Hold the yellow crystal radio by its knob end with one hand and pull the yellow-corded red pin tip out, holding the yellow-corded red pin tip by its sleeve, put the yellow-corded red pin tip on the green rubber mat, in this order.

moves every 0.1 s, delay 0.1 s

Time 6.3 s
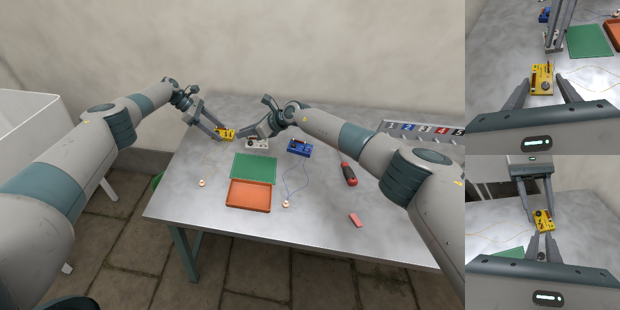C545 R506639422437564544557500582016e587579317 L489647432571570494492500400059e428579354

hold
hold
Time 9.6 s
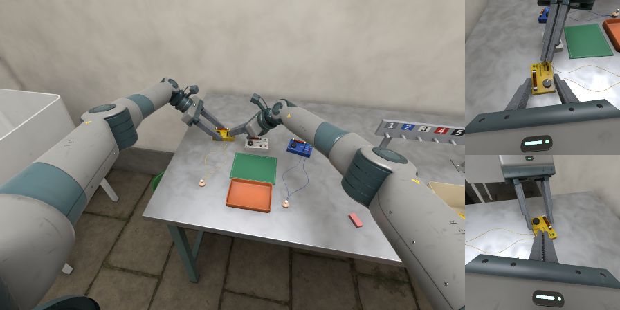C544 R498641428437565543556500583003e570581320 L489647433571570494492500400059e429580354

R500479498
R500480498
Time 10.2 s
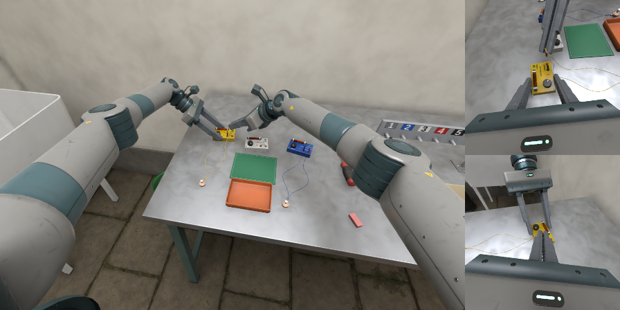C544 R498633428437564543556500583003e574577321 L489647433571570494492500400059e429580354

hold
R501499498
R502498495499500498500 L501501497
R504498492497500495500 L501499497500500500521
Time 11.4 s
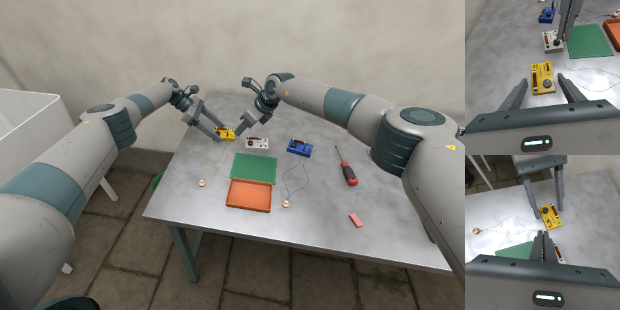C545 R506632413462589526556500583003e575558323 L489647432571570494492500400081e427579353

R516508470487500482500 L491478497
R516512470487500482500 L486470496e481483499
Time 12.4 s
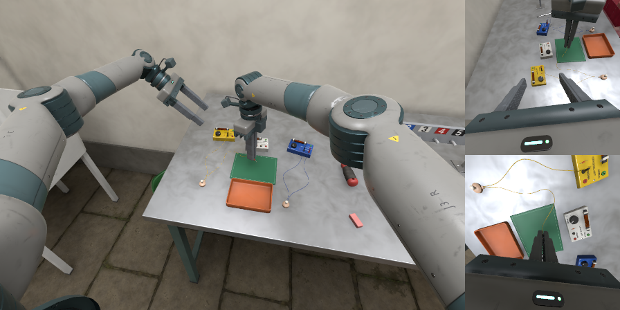C544 R518644392510599493556500583003e554558324 L472620427571570494492500400088e402565348

R502509497 L500497498
R501505498
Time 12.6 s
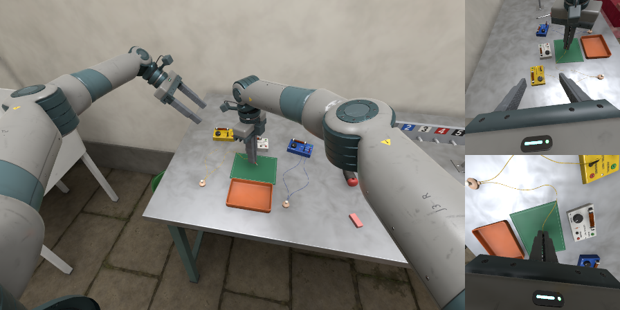C544 R518646391511599492556500583003e552560323 L472619427571570494492500400088e401565348

R501502498
hold
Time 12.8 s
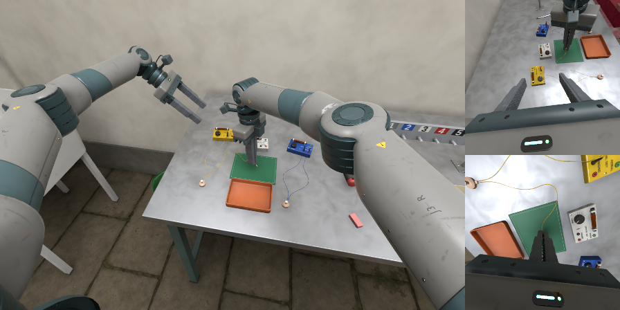C545 R518647391511599492556500583003e552560323 L471619427571570494492500400088e402565348

hold
hold
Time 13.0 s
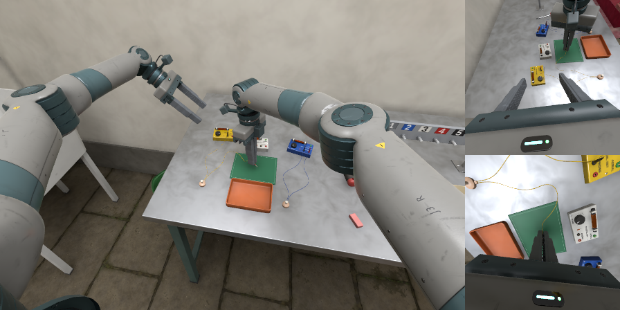C545 R518647391511599492556500583003e552560323 L472619427571570494492500400088e402565348

hold
hold
R501499497 L501499498
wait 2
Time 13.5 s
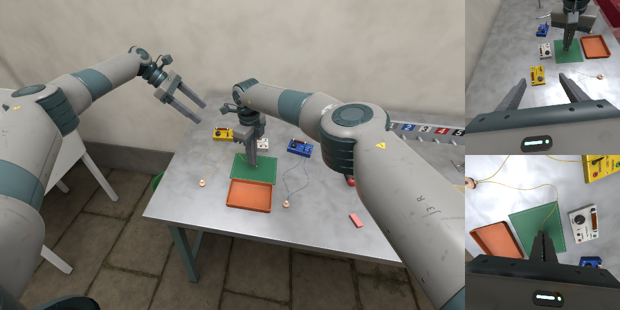C545 R518647391511599492556500583003e552560323 L472619427571570494492500400088e402565348

hold
R501499498500500500519
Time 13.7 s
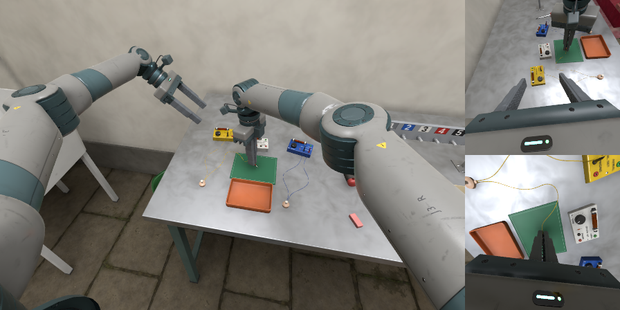C545 R518647391511599492556500583003e552560323 L472619427571570494492500400088e402565348

hold
R501499497
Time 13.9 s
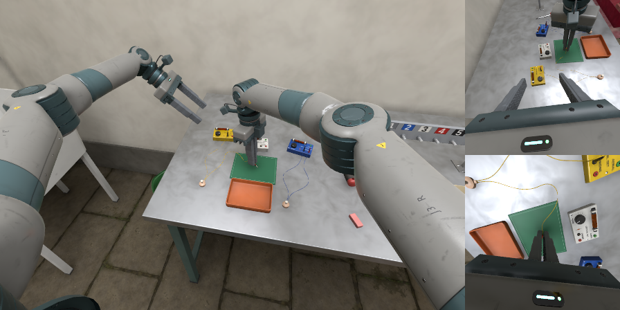C545 R518647391511599492556500583022e552560323 L472619427571570494492500400088e402565348

hold
R501495497501500500503
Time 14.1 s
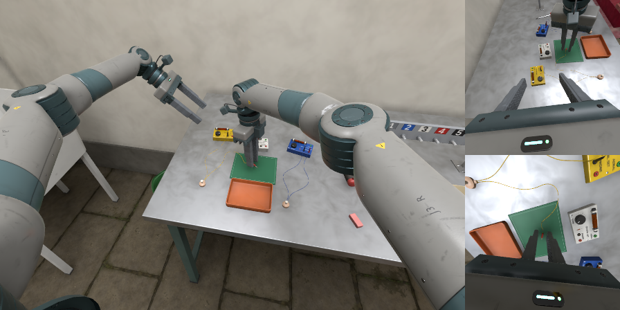C545 R518647391511599492556500583022e552560323 L472619427571570494492500400088e402565348

R501489498
R502478497500500500508
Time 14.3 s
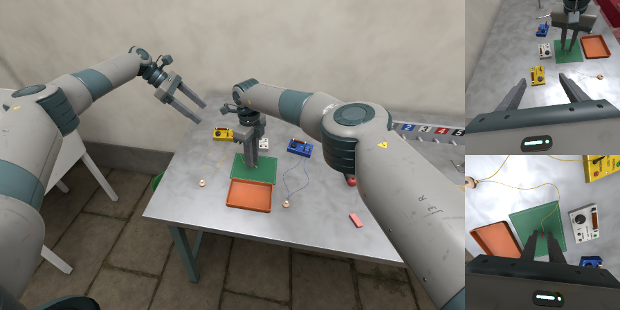C545 R518646391511599493556500583025e553559323 L472619427571570494492500400088e402565348

R503467494
R505457490500500500508
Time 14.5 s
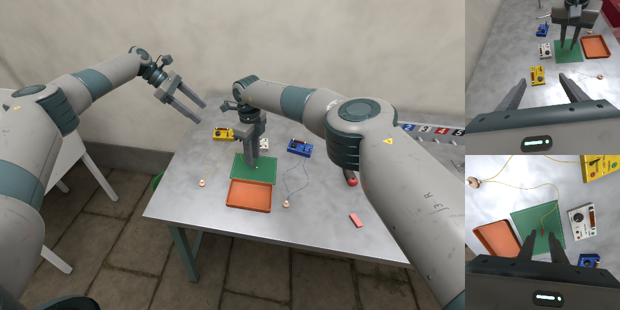C545 R519641390511599492556500583033e555556324 L472619427571570494492500400088e402565348

R508451484
R509452483500500500504
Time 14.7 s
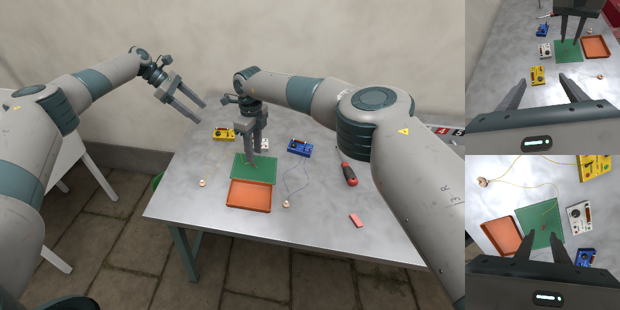C545 R520633388512599493556499583041e560550324 L472619427571570494492500400088e402565348

R508459484
R506472488
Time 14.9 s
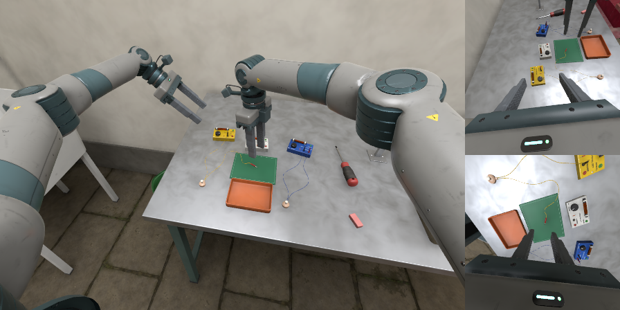C544 R521626386512599493556499583045e565544324 L472619427571570494492500400088e402565348

R503485493
hold
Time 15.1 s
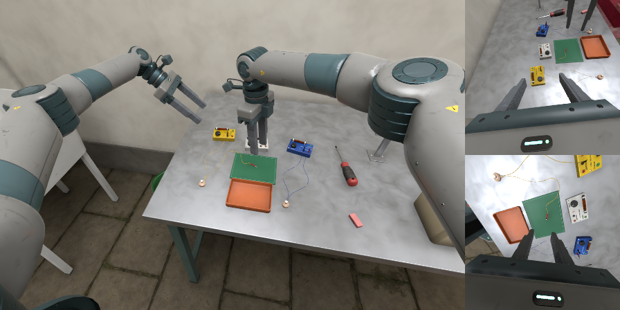C544 R522622385512599493556499583045e567541323 L471619427571570494492500400088e402565348

R500498498
hold
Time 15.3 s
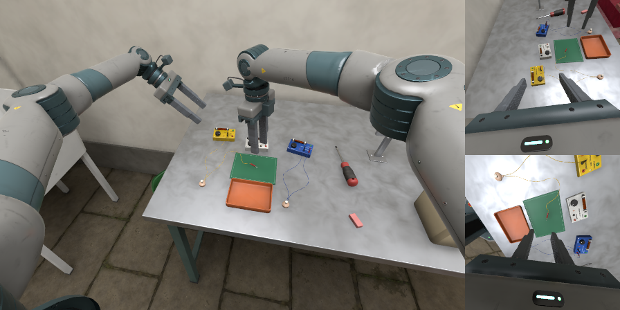C545 R522622384512599492556500583045e567541323 L472619427571570494492500400088e402565348

hold
hold
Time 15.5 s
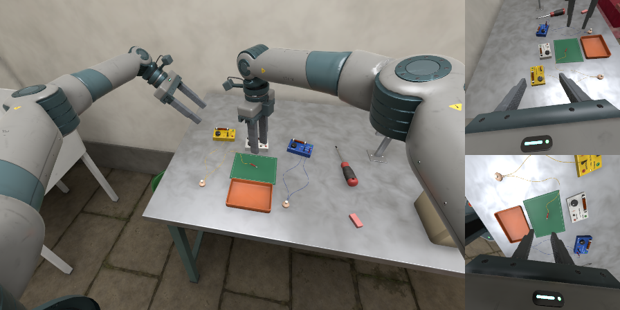C545 R522622384512599492556500583045e567541323 L472619427571570494492500400088e402565348

hold
hold
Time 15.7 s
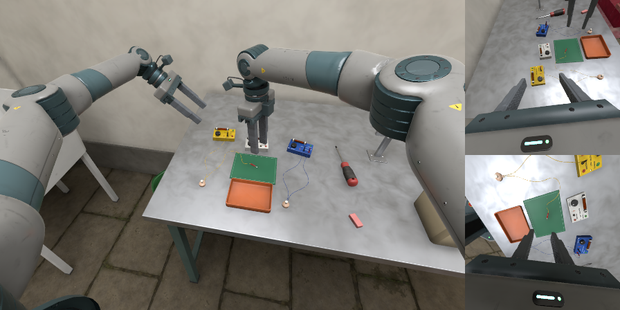C544 R522622384512599492556500583045e567541323 L472619427571570494492500400088e402565348

hold
hold
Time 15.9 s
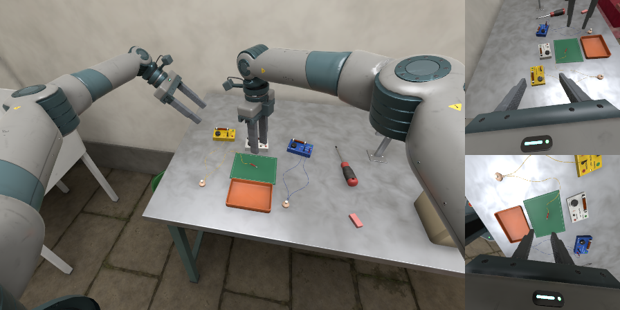C545 R522622384512599492556500583045e567541323 L472619427571570494492500400088e402565348

hold
hold
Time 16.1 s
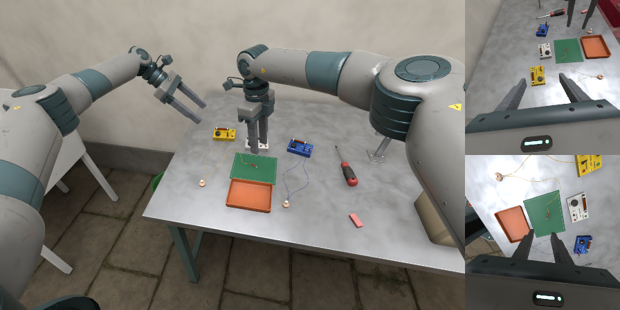C545 R522622384512599492556500583045e567541323 L472619427571570494492500400088e402565348

hold
hold
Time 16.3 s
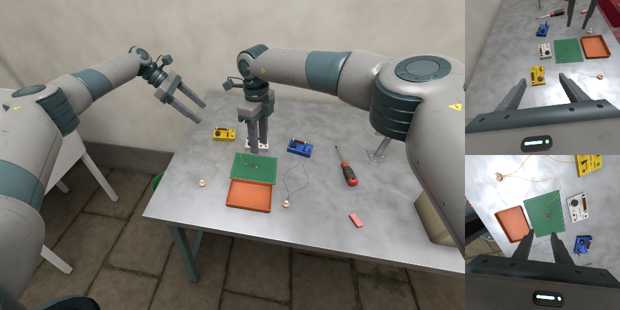C545 R522622384512599492556500583045e567541323 L472619427571570494492500400088e402565348

hold
hold
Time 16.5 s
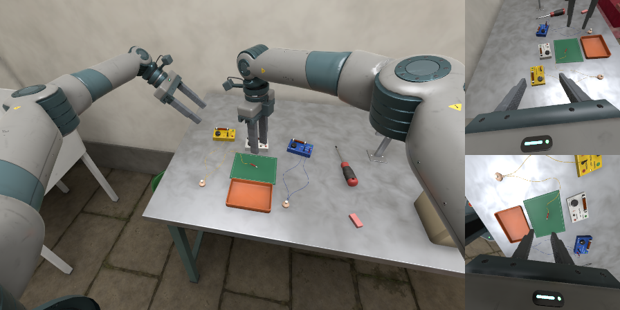C545 R522622384512599492556500583045e567541323 L472619427571570494492500400088e402565348

hold
hold
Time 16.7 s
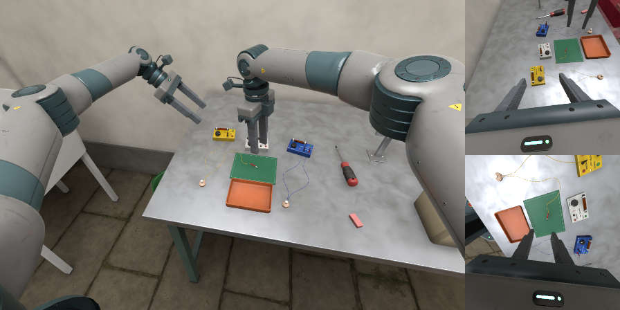C545 R522622384512599492556500583045e567541323 L472619427571570494492500400088e402565348

hold
hold
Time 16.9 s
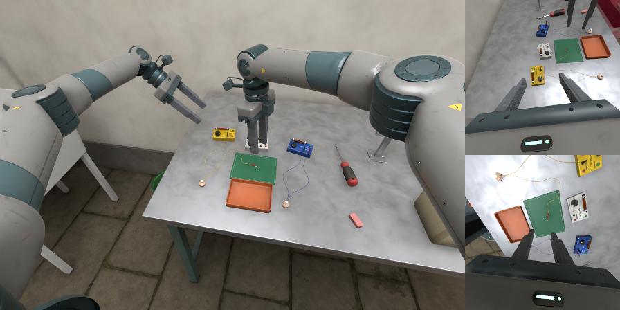C545 R522622384512599492556500583045e567541323 L472619427571570494492500400088e402565348

hold
hold
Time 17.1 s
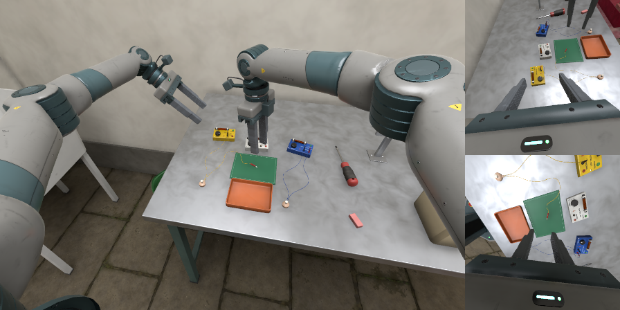C545 R522622384512599492556500583045e567541323 L472619427571570494492500400088e402565348

done
